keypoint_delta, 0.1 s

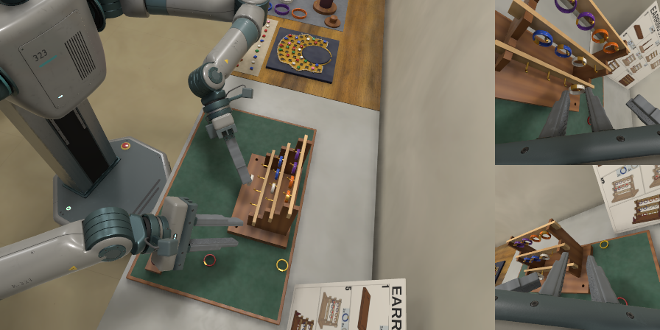R 17 648 238, 80 55 24, -20 62 -76, 35. L 45 693 402, 41 60 -69, 3 -76 -64, 30. Base. Camera 828, 6 84 53, 100 -7 0

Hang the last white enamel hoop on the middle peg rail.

R500500500499500500500500500 L497502448524492513540472504 B500500500
